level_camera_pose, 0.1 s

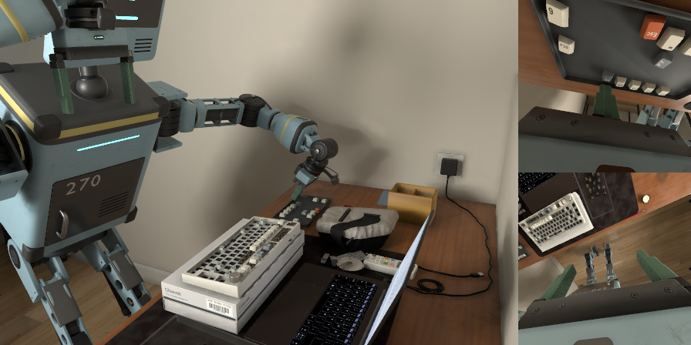R -281 103 737, 1 100 0, -61 0 -79, 110. L 112 534 1359, -43 87 26, -51 1 -86, 0. Base. Camera 1319, -1 31 95, 100 2 0
R430526434501600500439500421110 L528634590457587526449501414000 B500500500

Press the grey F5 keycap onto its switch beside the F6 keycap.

L528633590462589526460510409000
